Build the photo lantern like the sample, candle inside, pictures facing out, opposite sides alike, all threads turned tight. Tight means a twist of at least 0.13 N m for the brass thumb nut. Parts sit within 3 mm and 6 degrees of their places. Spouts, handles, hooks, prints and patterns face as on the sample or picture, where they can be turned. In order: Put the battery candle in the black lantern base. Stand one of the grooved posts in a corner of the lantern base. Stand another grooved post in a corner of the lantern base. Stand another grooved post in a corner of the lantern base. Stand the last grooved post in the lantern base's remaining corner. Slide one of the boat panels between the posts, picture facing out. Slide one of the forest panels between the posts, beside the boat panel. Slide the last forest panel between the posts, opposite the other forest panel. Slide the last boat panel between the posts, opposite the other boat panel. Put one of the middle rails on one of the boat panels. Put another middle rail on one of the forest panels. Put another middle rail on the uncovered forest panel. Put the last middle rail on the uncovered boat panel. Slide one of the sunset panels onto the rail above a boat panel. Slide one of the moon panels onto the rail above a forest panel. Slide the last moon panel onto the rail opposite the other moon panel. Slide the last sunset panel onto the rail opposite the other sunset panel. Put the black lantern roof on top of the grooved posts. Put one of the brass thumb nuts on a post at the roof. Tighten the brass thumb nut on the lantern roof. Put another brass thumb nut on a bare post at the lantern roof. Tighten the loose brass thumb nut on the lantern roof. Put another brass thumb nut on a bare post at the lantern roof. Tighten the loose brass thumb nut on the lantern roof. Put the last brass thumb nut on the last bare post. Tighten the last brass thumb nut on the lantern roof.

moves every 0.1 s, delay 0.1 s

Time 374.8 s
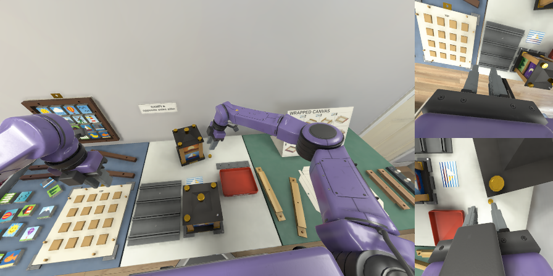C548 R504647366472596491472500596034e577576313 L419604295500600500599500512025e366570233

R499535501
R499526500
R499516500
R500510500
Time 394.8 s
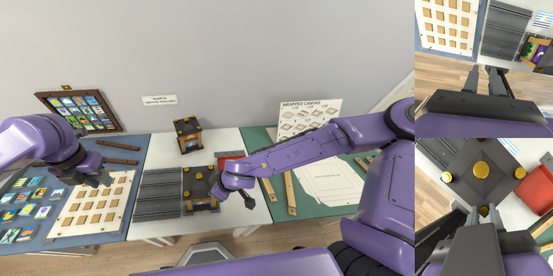C548 R506634301475595516551500586026e596546298 L419604295500600500599500512025e366570234

R501501499491500485500
R501501499490500483500
R500500499491500486500
R500500499493500489500
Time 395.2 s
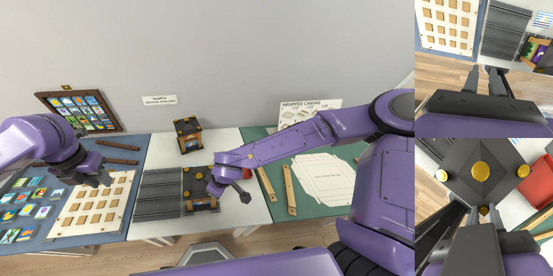C548 R506634301490599506551500586026e588543301 L419604295500600500599500512025e366570234

R500500499496500494500
hold
hold
hold
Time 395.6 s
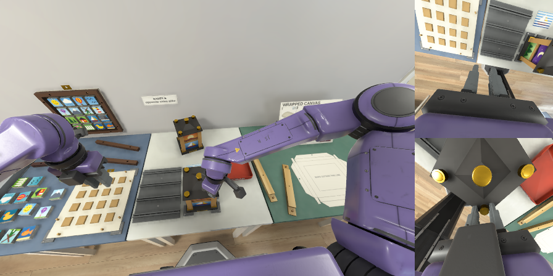C548 R506634301500600500551500586026e582542302 L419604295500600500599500512025e366570234

R501500500500500500489
hold
hold
hold
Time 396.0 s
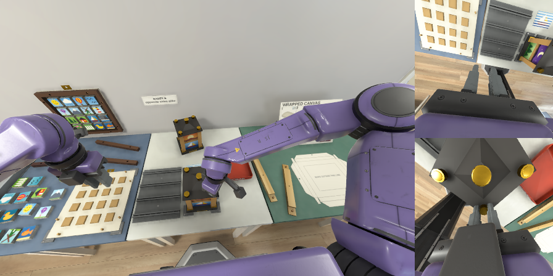C548 R507634301500600500551500586019e582542302 L419604295500600500599500512025e366570234

hold
R500500500
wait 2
R500500500500513500500
R500500500500527500500
R500500500500545500500
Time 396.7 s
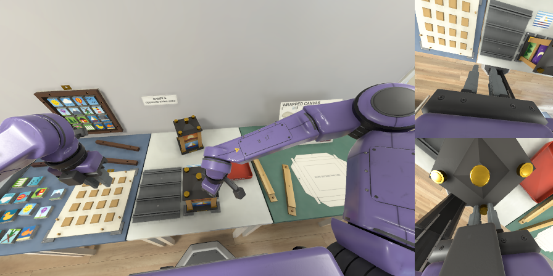C548 R506634301500600500557500582019e582542303 L419604295500600500599500512025e366570234

R500500500500556500500
R501500500500563500500
R501500500500565500500
R501500500500566499500
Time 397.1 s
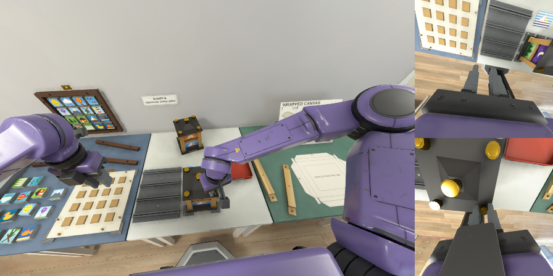C548 R506634301500600500595500531019e582543303 L419604295500600500599500512025e366570234

R501500500500566499500
R501500500500566500500
R501500500500566500500
R501500500500566500500
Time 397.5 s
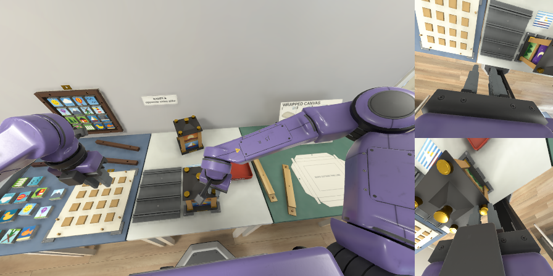C548 R506634301500600500590500455019e583544303 L419604295500600500599500512025e366570234

R501500500500566500500
R501500500500565500500
R501500500500565500500
R501500500500566500500
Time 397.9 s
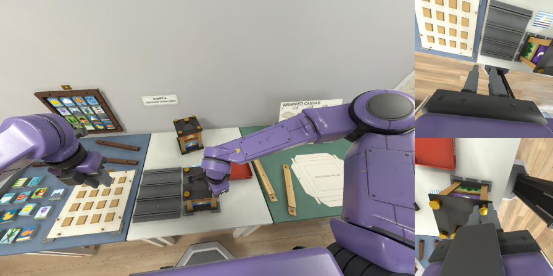C548 R506634301500600500533500406019e584546304 L419604295500600500599500512025e366570234

R501500500500566500500
R501500500500566500500
R501500500500566500500
R501500500500566500500
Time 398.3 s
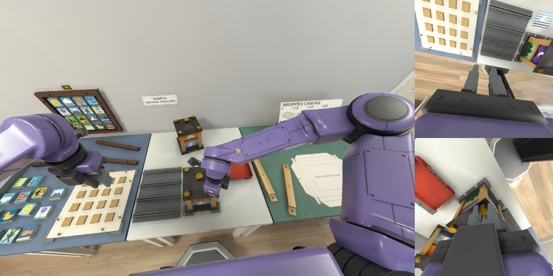C548 R506634301500600500457500410019e584548304 L419604295500600500599500512025e366570233

R501500499500566500500
R501500499500566500500
R501500499500566500500
R501500499500566500500
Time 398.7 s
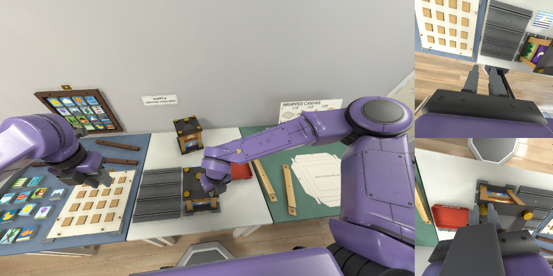C548 R506634301500600500406500466019e585550305 L419604295500600500599500512025e366570233

R501500499500565500500
R501500499500565500500
R500500499500566500500
R500500499500566500500e501504501
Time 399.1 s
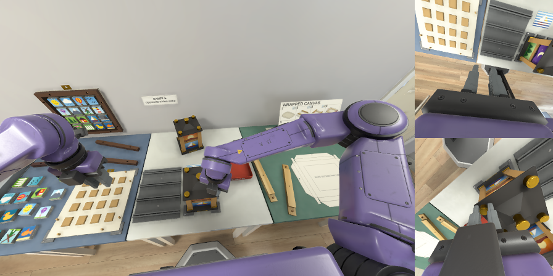C548 R507634301500600500409500541019e586553306 L419604295500600500599500512025e366570233

R500500499500566500500
R500500499500566500500
R500500499500564500500
R500500500500557500500
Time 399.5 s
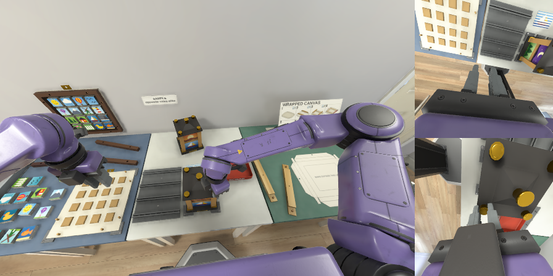C548 R507634301500600500464500593019e587555306 L419604295500600500599500512025e366570233

R500500500500547500510
R500500500500530500506
hold
hold
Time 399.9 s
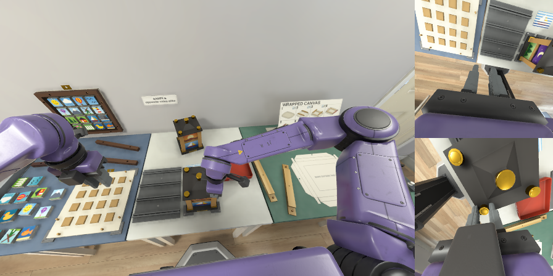C548 R507634301500600500514500599025e587557307 L419604295500600500599500512025e366570234

R500500500500498500500
R500500500500487500500
R500500500500473500500
R500499500500456500500
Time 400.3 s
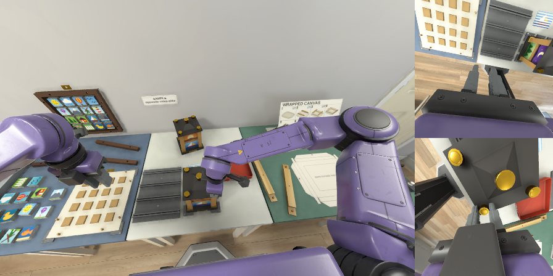C548 R507634301500600500508500600025e587557307 L419604295500600500599500512025e366570234

R500499500500444500500
R500499500500437500500
R500500500500435500500
R500500499500435500500
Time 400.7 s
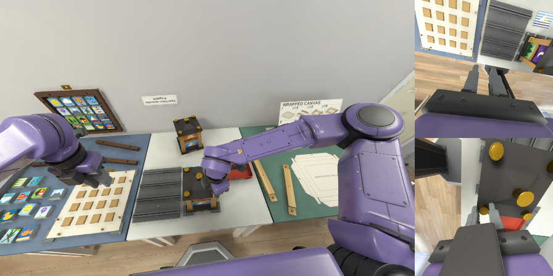C548 R506634301500600500447500585025e587555306 L419604295500600500599500512025e366570234

R500500499500435500500
R500499500500434500500
R501500500500434500500
R500500500500434500500
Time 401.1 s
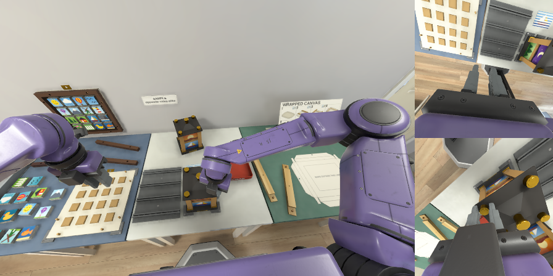C548 R507634301500600500403500524025e586552306 L419604295500600500599500512025e366570234

R500500500500434500500
R500500500500434500500
R500500500500434500500
R500499500500435500500
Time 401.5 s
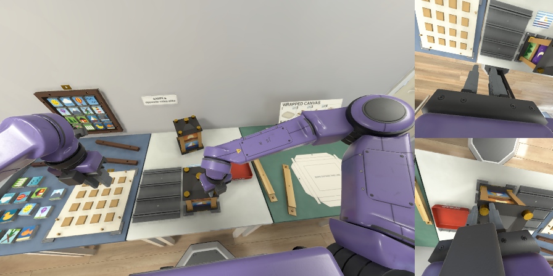C548 R506634301500600500414500448025e585549305 L419604295500600500599500512025e366570234

R500500500499435500500
R500500500499434500500
R500500500500434500500
R500499500500434500500
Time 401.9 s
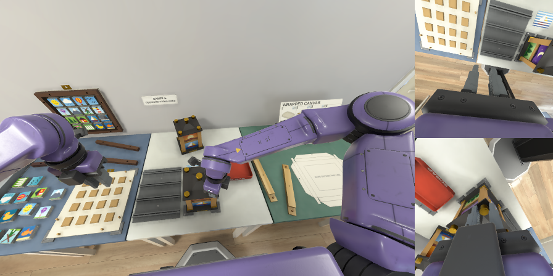C548 R506634301500600499475500403025e584547304 L419604295500600500599500512025e366570234

R500500500500434500500
R500500500500434500500
R501500500500434500500
R501500500500435500500
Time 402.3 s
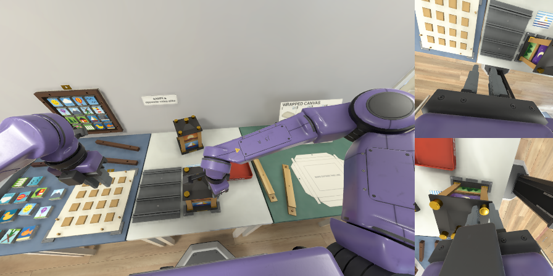C548 R506634301500600500550500413025e583545304 L419604295500600500599500512025e366570234

R500500500499435500500
R500500499499434500500
R500500500499434500500
R500500500500434500500
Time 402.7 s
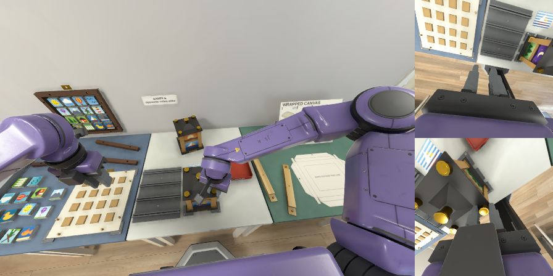C548 R507634301500600499596500473025e583544303 L419604295500600500599500512025e366570234

R500500500500434500500
R500499500500434500500
R500500500500436500500
R500500500500443500500
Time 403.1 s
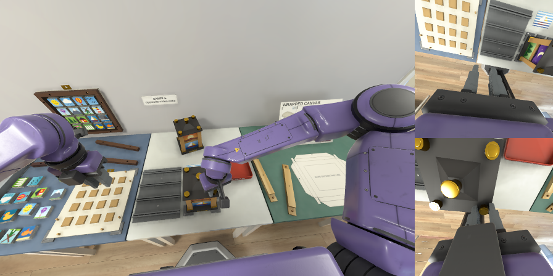C548 R507634301500600500588500548025e582543303 L419604295500600500599500512025e366570234

R500500500500454500500
R500500500500470500500
hold
hold
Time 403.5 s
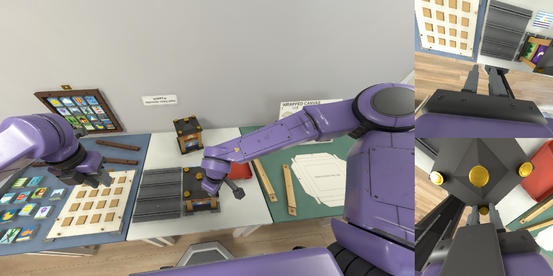C548 R506634301500600500553500585025e582542303 L419604295500600500599500512025e366570234

R500499500500500500491
hold
hold
hold
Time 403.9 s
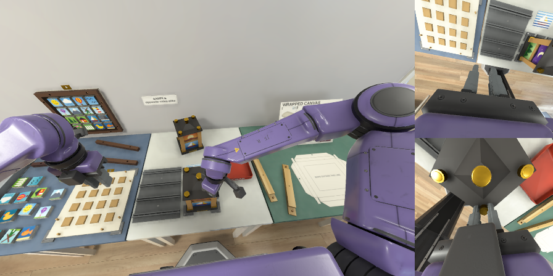C548 R506634301500600500552500586020e582542303 L419604295500600500599500512025e366570234

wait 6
R500499500500513500500
R500499500500527500500
R500499500500545500500
R500499500500555500500
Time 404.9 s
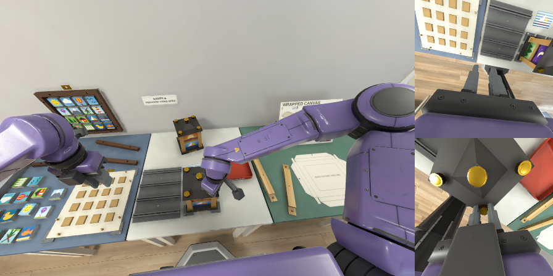C548 R506634301500600500562500579020e582542303 L419604295500600500599500512025e366570234

R500499500500562500500
R500499500500565500500
R500499500500566500500
R500499500500566500500
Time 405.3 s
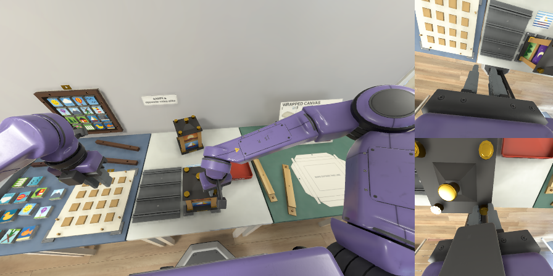C548 R506634301500600500598500522020e582544303 L419604295500600500599500512025e366570234

R501499500500566500500
R501499500500566500500
R500499500500566500500
R500499500500566500500
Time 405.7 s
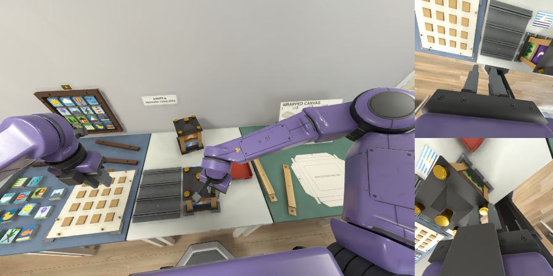C548 R507634301500600499585500447020e583545303 L419604295500600500599500512025e366570234

R500499500500566500500
R500499500500566499500
R500499500500566499500e500501501
R501499500500565499500
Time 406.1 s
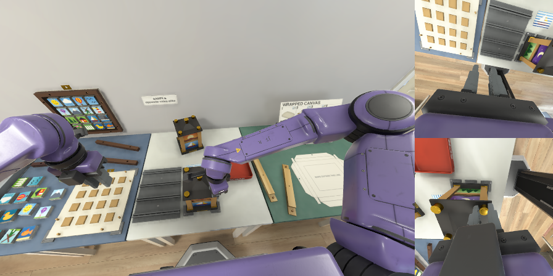C548 R506634301500600500523500403020e584547304 L419604295500600500599500512025e366570234

R500499500500565500500
R500499500500566500500
R500499500500566500500
R500499500500566500500
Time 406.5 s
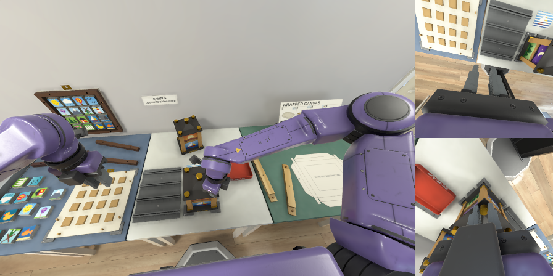C548 R507634301500600499449500414020e584548304 L419604295500600500599500512025e366570234

R500499499500566500500
R500499499500566500500
R500499499500566499500
R500499499500565499500
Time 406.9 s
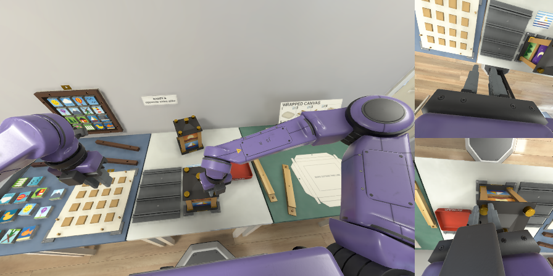C548 R506634301500600499403500475020e585550305 L419604295500600500599500512025e366570233

R500499499500566499500
R500499500500566500500
R500499500500566500500
R500499500500566500500
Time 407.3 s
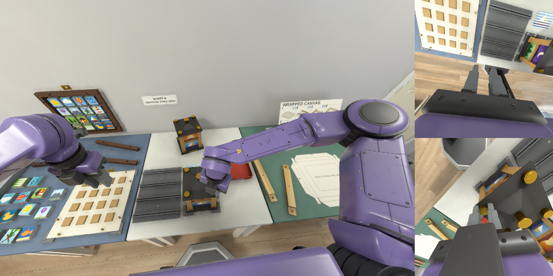C548 R506634301500600500413500550020e586553306 L419604295500600500599500512025e366570233

R500499500500566500500
R500499500500564500500
R500499500500557500500
R500499500500546500510
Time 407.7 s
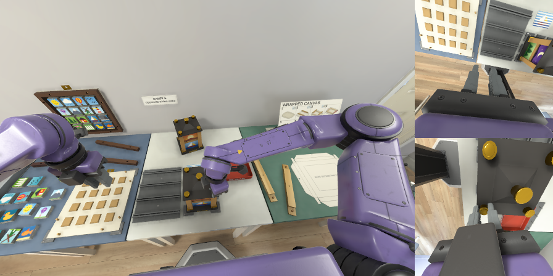C548 R506634301500600500473500596020e587556306 L419604295500600500599500512025e366570233

R500499500500530500505
hold
hold
hold
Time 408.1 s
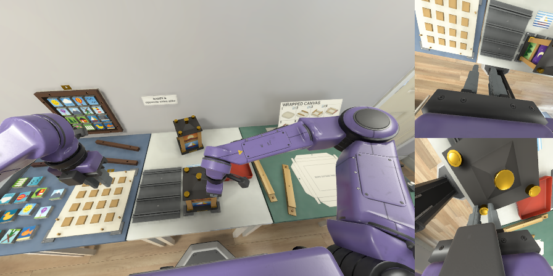C548 R506634301500600500515500599020e587558307 L419604295500600500599500512025e366570234

hold
R500500499500498500500
R500500499500487500500
R500500499500473500500
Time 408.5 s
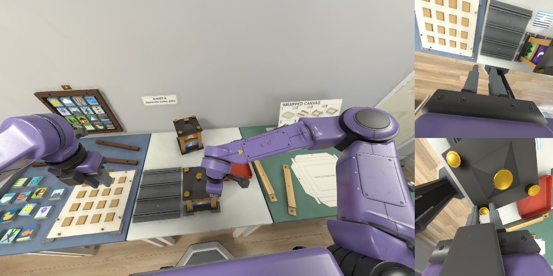C548 R506634301500600500515500599025e587558307 L419604295500600500599500512025e366570234

R501499500500456500500
R501499500500444500500
R500499500500437500500
R500500500500435500500
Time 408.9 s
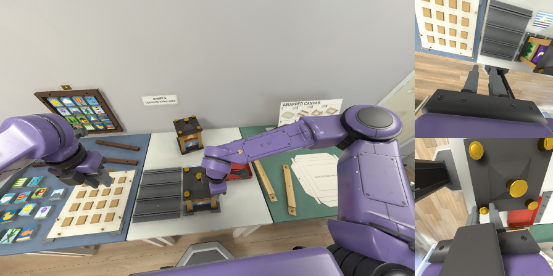C548 R507634301500600500473500596025e587556306 L419604295500600500599500512025e366570234

R500500500500435500500
R500500500500434500500
R500499500500434500500
R500499500500434500500
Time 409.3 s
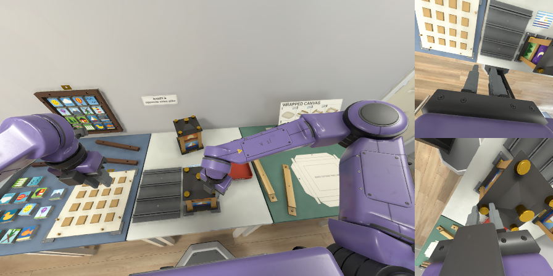C548 R507634301500600500414500551025e586553306 L419604295500600500599500512025e366570234

R500500500500434500500
R500500500500434500500
R500500500500435500500
R500500500500435500500
